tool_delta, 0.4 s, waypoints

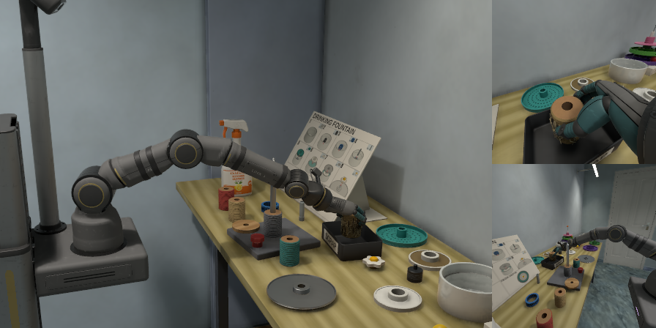R 303 629 1582, 39 71 59, 84 0 -54, 47, tips 13 7 105, 18 67 105, 3 67 105. Base. Camera 722, 0 28 96, 100 0 0

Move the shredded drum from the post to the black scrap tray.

R475501524499500501485t502521498i500487498m500492498 B500500500
